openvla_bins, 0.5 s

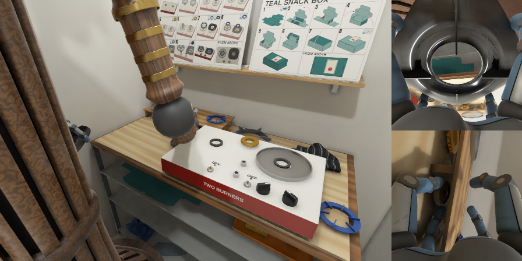R -52 -72 1190, -3 -19 98, 69 -71 -12, 82, tips 0 -51 179, 50 0 179, 0 51 179, -51 0 179. L -557 60 786, 13 81 57, -99 14 2, 195, tips 0 126 167, 127 0 167, 0 -127 167, -127 0 167. Base. Camera 1362, -1 -88 -47

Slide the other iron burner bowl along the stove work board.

127 129 129 128 128 128 84 128 133 127 123 128 127 128 123 127 133 128 127 128 128 128 128 128 128 255 128 128 128 128 128 128 128 128 128 128 128 128 128 128 128
